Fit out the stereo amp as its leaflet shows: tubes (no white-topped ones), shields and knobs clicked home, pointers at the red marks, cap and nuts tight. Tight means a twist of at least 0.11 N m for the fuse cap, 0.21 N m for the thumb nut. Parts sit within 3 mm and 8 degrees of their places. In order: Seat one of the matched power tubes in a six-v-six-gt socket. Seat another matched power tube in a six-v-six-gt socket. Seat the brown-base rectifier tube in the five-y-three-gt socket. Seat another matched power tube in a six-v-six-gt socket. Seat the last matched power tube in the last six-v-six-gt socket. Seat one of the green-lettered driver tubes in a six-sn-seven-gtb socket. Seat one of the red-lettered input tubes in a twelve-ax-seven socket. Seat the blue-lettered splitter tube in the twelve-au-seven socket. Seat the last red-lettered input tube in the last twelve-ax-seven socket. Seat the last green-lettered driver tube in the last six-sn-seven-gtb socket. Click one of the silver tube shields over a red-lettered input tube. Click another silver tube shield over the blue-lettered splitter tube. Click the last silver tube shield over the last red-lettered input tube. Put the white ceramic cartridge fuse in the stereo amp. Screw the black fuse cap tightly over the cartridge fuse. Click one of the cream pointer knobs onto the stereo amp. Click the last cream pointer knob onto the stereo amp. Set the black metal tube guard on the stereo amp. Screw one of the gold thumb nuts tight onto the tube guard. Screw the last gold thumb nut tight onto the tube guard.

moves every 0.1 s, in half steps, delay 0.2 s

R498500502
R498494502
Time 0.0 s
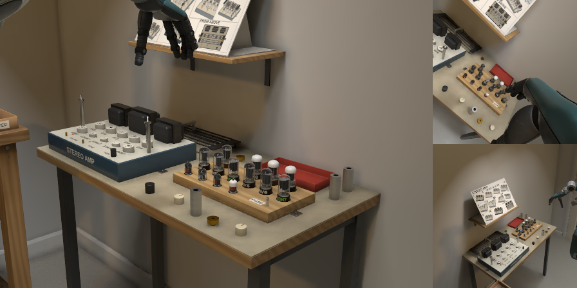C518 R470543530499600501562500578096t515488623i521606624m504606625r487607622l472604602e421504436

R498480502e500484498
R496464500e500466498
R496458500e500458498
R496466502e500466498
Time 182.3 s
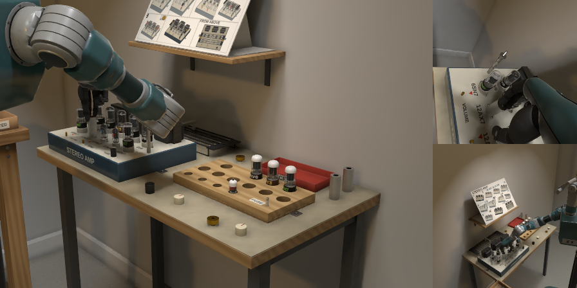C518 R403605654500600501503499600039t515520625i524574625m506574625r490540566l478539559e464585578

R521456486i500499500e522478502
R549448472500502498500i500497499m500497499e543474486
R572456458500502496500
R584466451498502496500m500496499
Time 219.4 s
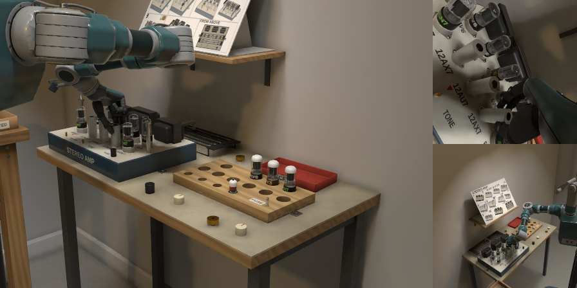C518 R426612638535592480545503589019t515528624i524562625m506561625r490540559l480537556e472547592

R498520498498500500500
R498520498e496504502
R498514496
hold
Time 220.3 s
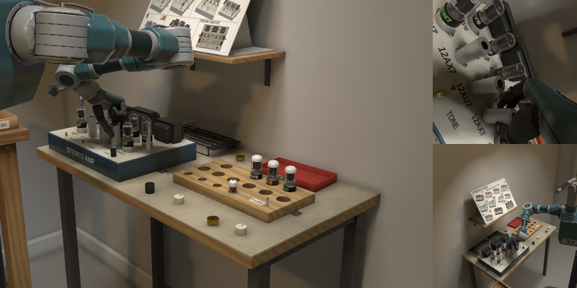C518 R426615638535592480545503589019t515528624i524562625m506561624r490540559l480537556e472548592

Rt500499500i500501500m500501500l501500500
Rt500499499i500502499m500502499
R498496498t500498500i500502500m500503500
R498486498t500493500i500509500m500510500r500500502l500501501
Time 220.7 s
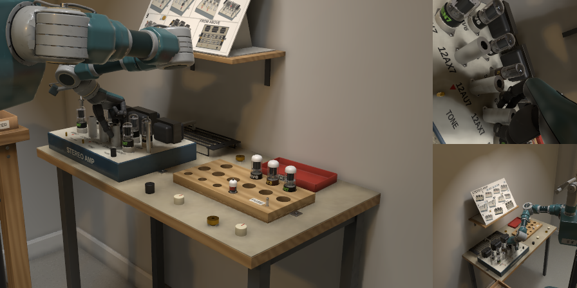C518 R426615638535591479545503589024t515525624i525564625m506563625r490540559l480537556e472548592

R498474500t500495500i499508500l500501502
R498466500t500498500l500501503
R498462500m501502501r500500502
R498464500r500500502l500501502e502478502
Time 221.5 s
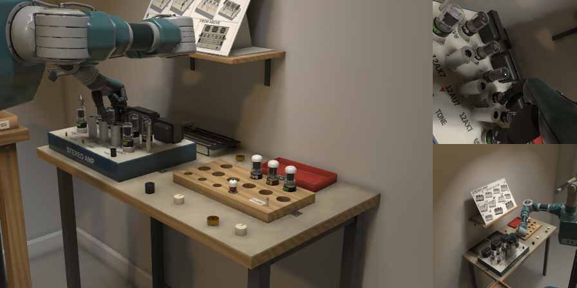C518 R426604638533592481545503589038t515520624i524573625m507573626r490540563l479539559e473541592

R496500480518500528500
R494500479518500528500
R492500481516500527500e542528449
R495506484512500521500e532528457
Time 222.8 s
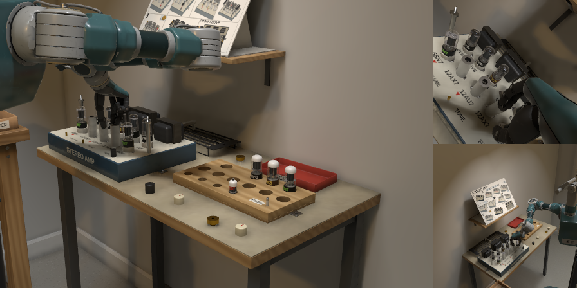C518 R423606631500600500544500590038t515520624i524573625m507573626r490540565l479539559e489546576

R498508500m499500499
R496510498
R496514498
R498518496
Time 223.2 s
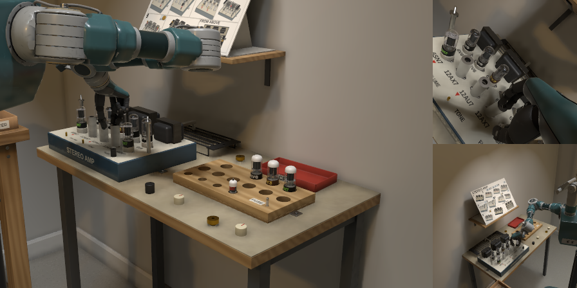C518 R423606632500600501544499590037t515520624i524572625m506572625r490540565l479539559e489547576

R498520496i500501501m500501501
hold
Rm501502502
Ri500502501
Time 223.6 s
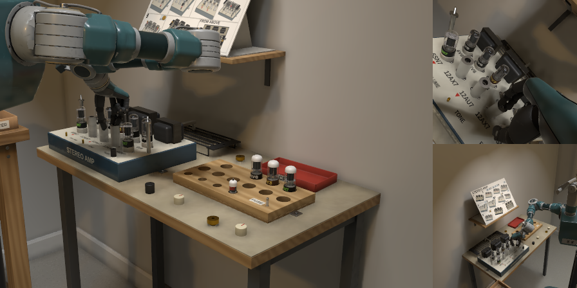C518 R423606632500600502544498590036t515520624i524571625m506572624r490540565l479539559e489547576

Ri500503501
Rm501503502
R497510494
R497500494i500504501m501504502
R496498496
R496496498
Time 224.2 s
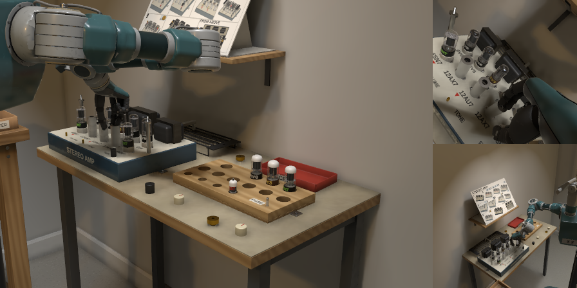C518 R423606632500600502544498590037t515520624i524572625m506572625r490540565l479539559e489547576

R496486498
R496472500i500499500
R498466500i500498499m500499499
R498470498m499498499e502480500
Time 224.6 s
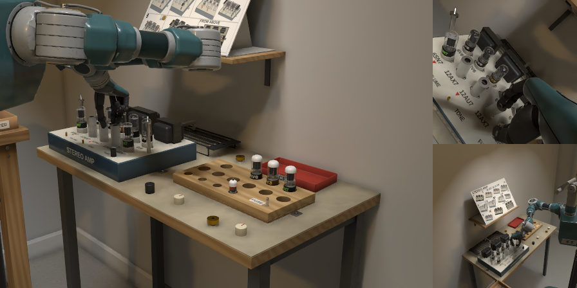C518 R423604631500600500544500590040t515520624i524575626m507575626r490540565l479539559e489547576

R498482498i500499500e502482500
Re500492500
hold
R496500500
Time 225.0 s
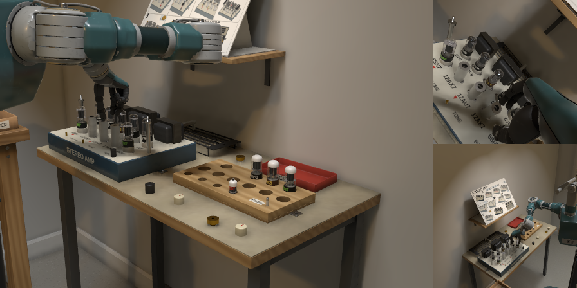C518 R423599631500600500544500590038t515520624i524573625m506573625r490540565l479539559e489543577

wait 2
Ri500501500m500499500
Rt500494501i499509501m500492497
Rt500482502i496520502m499476479
Rt500473500i493524500m499474463
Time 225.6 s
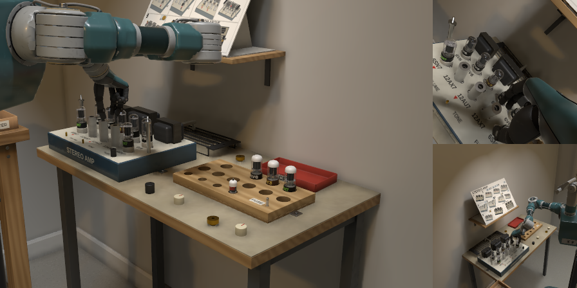C518 R423599631500600500544500590038t515520624i524573626m506573625r490540565l479539559e489543577

Rt500475497i494522496m501483459
Rt501485497i496512496m501494476
Ri498506498m501498490
Rm500500494
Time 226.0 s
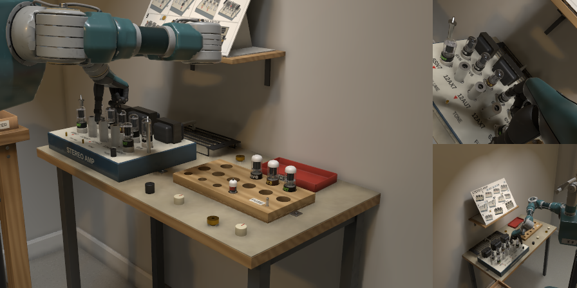C518 R423599631500600500544500590066t515492624i517601625m506544583r490540565l479539559e489543577

hold
R504490494t499505501i499493501
R517468487500498500500t500510501i500489501
R538458475500494500500t500514501i500489501
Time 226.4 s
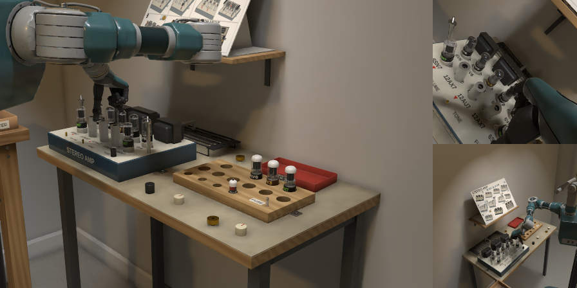C518 R423599631500600500544500590072t515488623i515605624m506544575r490540565l479539559e489543577

R564468457500490498500t500513500i500489500
R583486445500486498500t500512500i500487500e564478379
R591498441498486498500t500513500i500488500
R589504439498486498500t500513500i500488500
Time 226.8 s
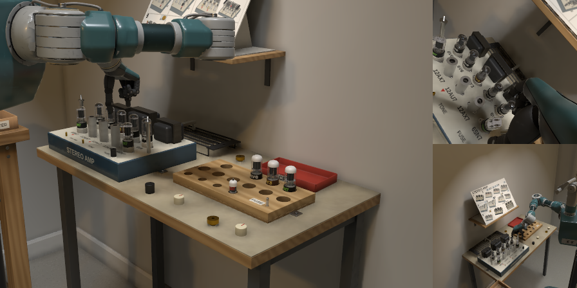C518 R434592625501600500539500592047t515504624i515588625m506544574r490540565l479539559e497539566

R586510437498486498500t500511500i500488500
R586512435500486496500t500509500i500488500
R584512435500486496500t500508500i500489500
R582514433498486496500t500509500i500495500
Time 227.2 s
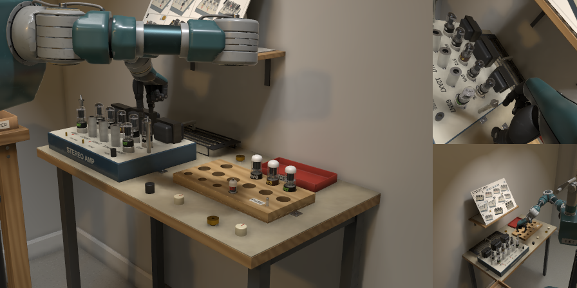C518 R454594612502600499529500596024t515519624i515573625m506544574r490540565l479539559e507536536

R582518431498486496500t500501500i500497500
R582520431498486496500t500510498i501488497m500500499r500500499l500500499
R578520428498486496500t500503500i500498500m500500501r500500501l500501500
R576520428499486494500t501508498i501493498m500500499r499500500e453490392
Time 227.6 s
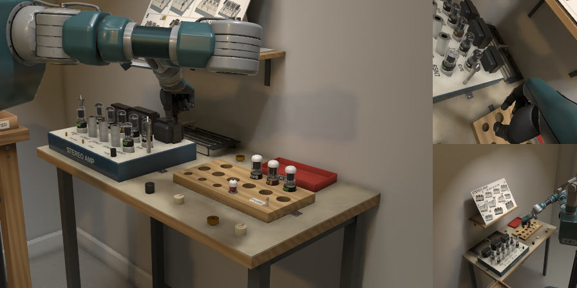C518 R471597600504600499520500598013t515527625i515565626m506544574r490540565l479539559e505535504

R577520426501486494500t500498501i499505501m500500501r500500501l500500501e450490403
R577522426501486494500t499499501e449490417
R577522426499486494500t499498501e454486432
R575524426499486494500
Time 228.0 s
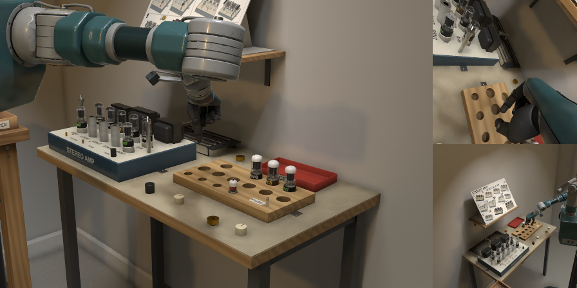C518 R490602582508600500508500600006t515531624i516560625m506544574r490540566l479539560e496533481

R575524426501488494500
R575526424499488494500e469490465
R573526424499486494500e472500470
R570528428501486494500e478512476
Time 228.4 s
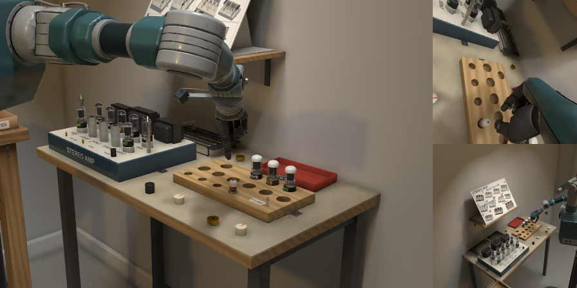C518 R508607567512599501499500600008t515531624i515563625m506544575r490540566l479539560e487529469

R568534430501486494500
R557540441501488494500
R538540459500492496500
R518532479
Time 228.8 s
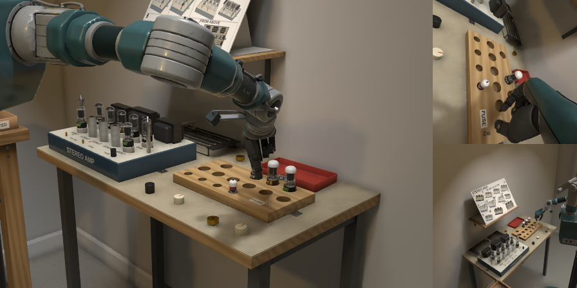C518 R522613553515599502490500600008t515531624i515563625m506544575r490540566l479539560e482531464

R505516492498498498500
R500504500
hold
hold
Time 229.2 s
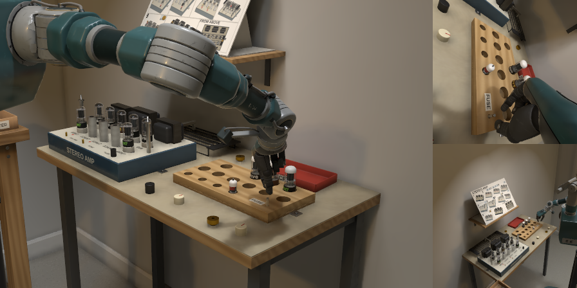C518 R528620547517599503486500599008t515531624i515563625m506544575r490540566l479539560e482534464

hold
hold
hold
R498498504
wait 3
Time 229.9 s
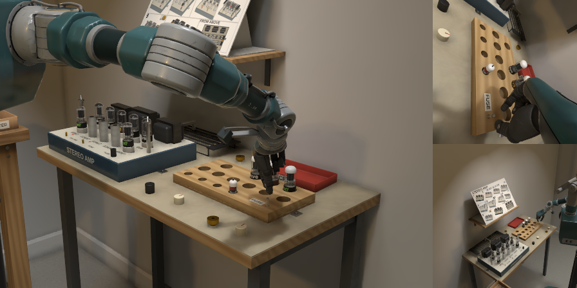C518 R528620548517598502486500599008t515531624i515563625m506544575r490540566l479539560e482534464

R498516502500508500500
R498532504500516500500
R500538504500512500500
R500532504
R498518502
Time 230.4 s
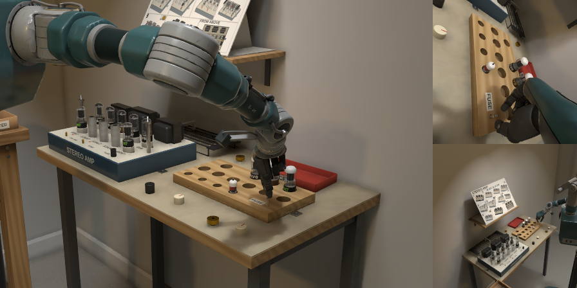C518 R528624548517599501492500600008t515531624i515563625m506544575r490540566l479539560e483534465

hold
R496500500
hold
Rt500503500i500498500
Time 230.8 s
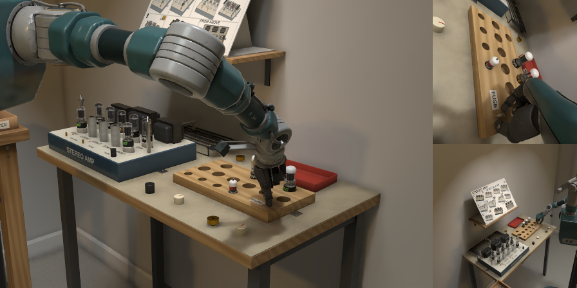C518 R528628548517599501494500600008t515531624i515563625m506544575r490540566l479539560e485534467

Rt500506500i500496500
hold
Rt500505500i500496500
Rt500505500i500496500
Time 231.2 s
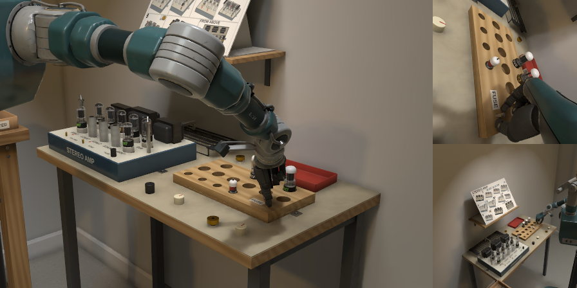C518 R528628548517599501494500600006t515532624i515562625m506544575r490540566l479539560e485535467

Rt500504500i500496500
Rt500505500i501495500
Rt501504499i501496499m500500499l500500499
Rt501507497i501493497m500500497r500500497l501500497
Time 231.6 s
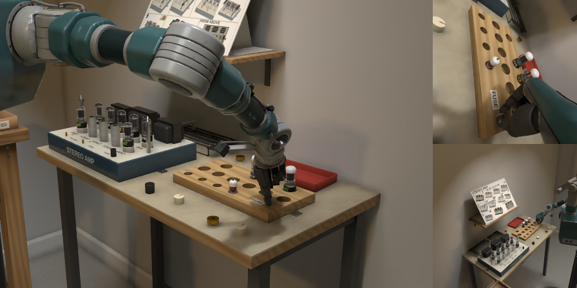C518 R528628548517599501494500600000t515538625i516558626m506544575r490540566l479539560e485535467

hold
Rt500509497i501491497m500500497r500500497l501500497
Rm500500497r500500497l500500497
Rt501509498m500500497
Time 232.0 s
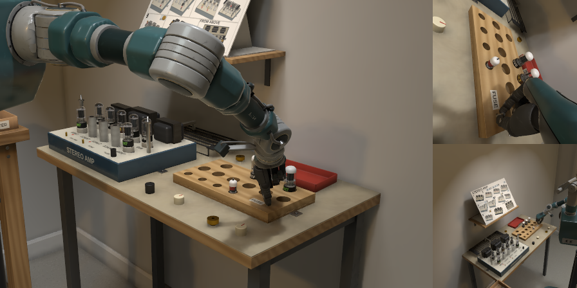C518 R528628548517599501494500600000t515539624i516556625m506544572r491540564l479539557e485535467

Rm500500497r500500497l500500498
hold
Rm500500497r499501498l501499500
Ri501493498m500500498l501499500
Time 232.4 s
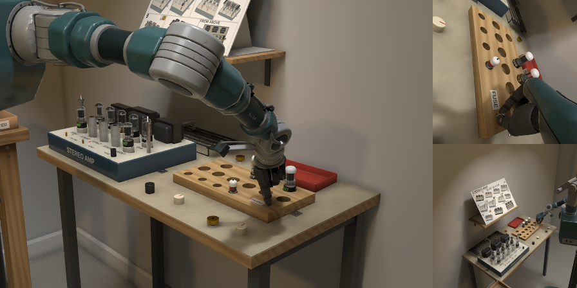C518 R528628548517599501494500600000t514540625i516556626m506544569r491540561l479539554e485535467

hold
hold
hold
hold
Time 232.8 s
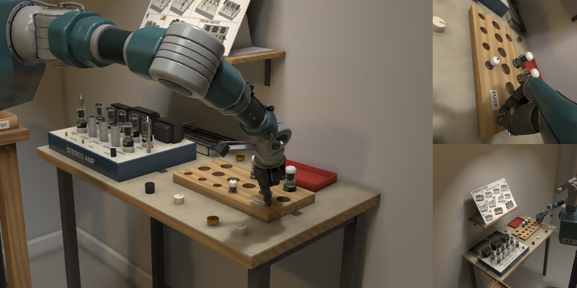C518 R528628548517599501494500600000t514540625i516557626m506544566r490541559l479538554e485535467

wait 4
R496470504
R489442509
R464434527500496502500
R440442547502492504500
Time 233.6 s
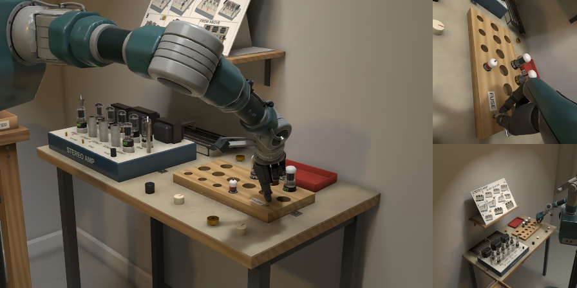C518 R528624549517599501494500600000t514540625i516557626m506544566r490541559l479538554e485534466

R425456562501490506500e505492506
R418468567501490506500
R416478569501488506500
R416482571501488506500
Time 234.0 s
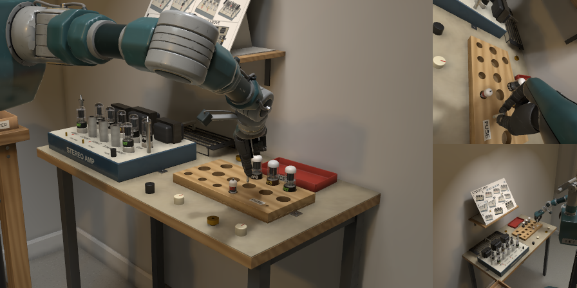C518 R517614557514599503489499599000t514540625i516557626m506544566r490541559l479538554e483529465

R414484571501488506500
R414486571501488506500
R412488569501488506500
R412490569501490506500
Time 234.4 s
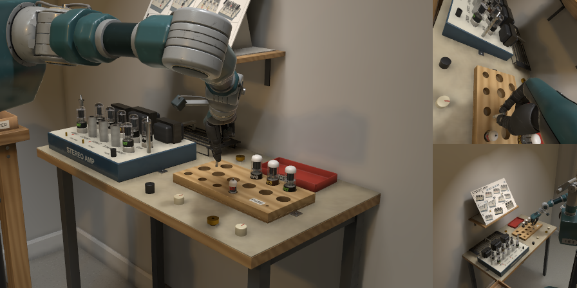C518 R496610573509599505479497598000t514540625i516557626m506544566r490541559l479538554e489529472

R412490569502490504500
R410490567502490504500
R408490564502490504500
R408490564504490502500
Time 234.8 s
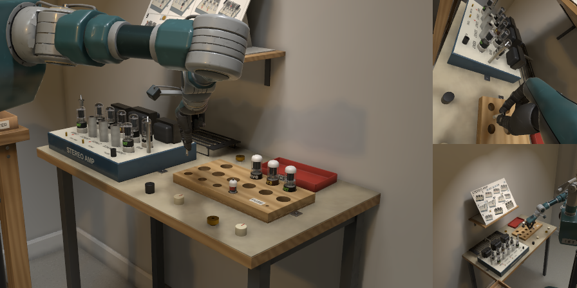C518 R478607588505600506471496596000t514540625i516557626m506544566r490541559l479538554e497532484

R407492560504492500500e532518591
R405490558502492500500
R401486552504494496500
R398488546506496495500
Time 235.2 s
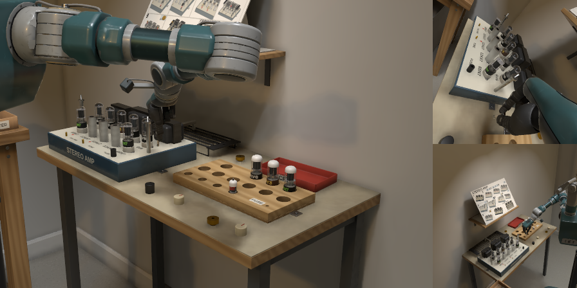C518 R458605601504600508465494593000t514540625i516557626m506544566r490541559l479538554e505537503

R396492539507496493500
R401498534507498491500
R422510523507498491500
R449520512505500492500e487526563
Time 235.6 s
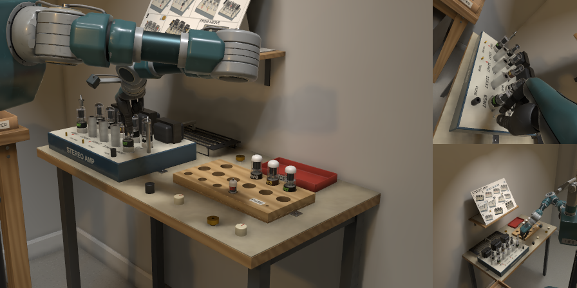C518 R437603610508599512461492592000t514540625i516557626m506544566r490541559l479538554e507542528

R476516504e491512531
hold
hold
R498500498
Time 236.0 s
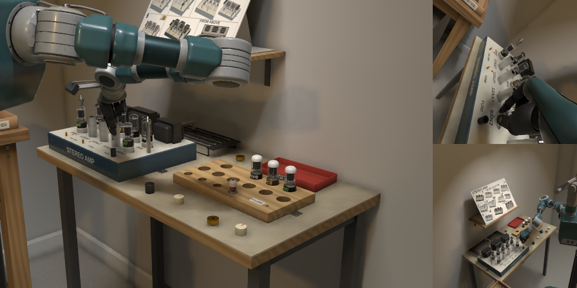C518 R428606613512598514461491592000t514540625i516557626m506544566r490541559l479538554e504549544

R496502498
R496512498
R498522498
R498524498
